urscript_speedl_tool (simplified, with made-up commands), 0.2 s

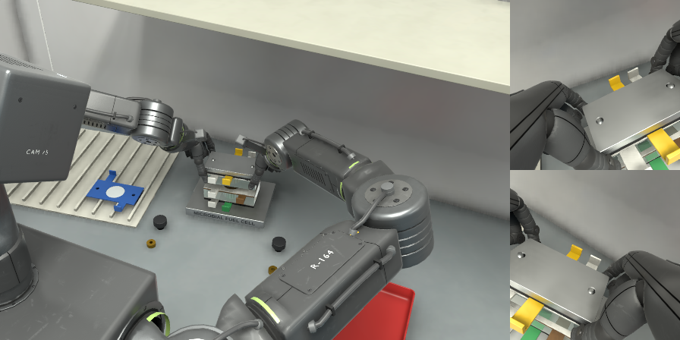R 28 687 853, -36 93 7, 22 1 98, 34, tips 12 8 105, 12 72 105, 5 37 53, -9 35 47, -18 35 43. L -68 687 875, 37 93 -8, -21 0 -98, 36, tips 12 -5 106, 12 -69 105, 5 -38 53, -8 -35 47, -18 -35 43. Base. Camera 1575, 2 62 78, 100 -4 0

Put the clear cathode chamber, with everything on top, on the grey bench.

right: speedl(in_tool([0.024, -0.001, -0.059, 0.00, 0.00, 0.00]), a=5)
right: rq_move(196)
right: set_thumb([0.000, 0.000, 0.000])
right: set_index([0.000, 0.000, 0.000])
right: set_middle([0.000, 0.000, 0.000])
right: set_ring([0.000, 0.000, 0.000])
right: set_little([0.000, 0.000, 0.000])
left: speedl(in_tool([0.024, 0.001, -0.066, 0.00, 0.00, 0.00]), a=5)
left: rq_move(191)
left: set_thumb([0.000, 0.000, 0.000])
left: set_index([0.000, 0.000, 0.000])
left: set_middle([0.000, 0.000, 0.000])
left: set_ring([0.000, 0.000, 0.000])
left: set_little([0.000, 0.000, 0.000])
set_base([0.000, 0.000, 0.00])
